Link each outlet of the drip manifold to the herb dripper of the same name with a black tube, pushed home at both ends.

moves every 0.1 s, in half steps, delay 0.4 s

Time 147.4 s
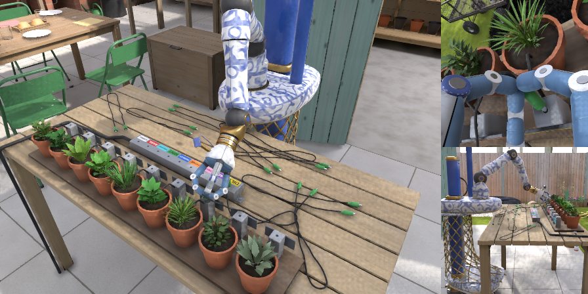C536 R488652409462547420483581556000t500496635i512505633m495505634e514552501

Rt500505496i496499498m505495496
R501502502
hold
hold
Rt500506496i495499497m506494495
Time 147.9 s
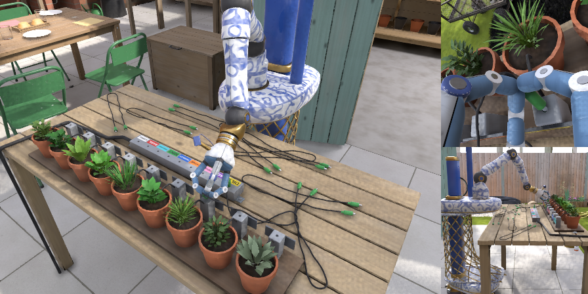C536 R488652409462547420483581556000t500496635i512505633m495505634e514552501

Rt500507495i494499496m507494494
Ri493498496
R498502501505500497500
R500502503519500492500
R501500504529500486500i495499497m506495495
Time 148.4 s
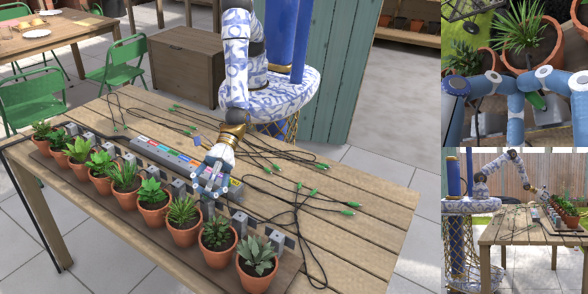C536 R488652409462547420483581556000t500496635i512505633m495505634e514552501

R505500506533500484500
R503502508533500484500t500506496m506495496
R503504508533498484500i495500497
R505504506533498484500
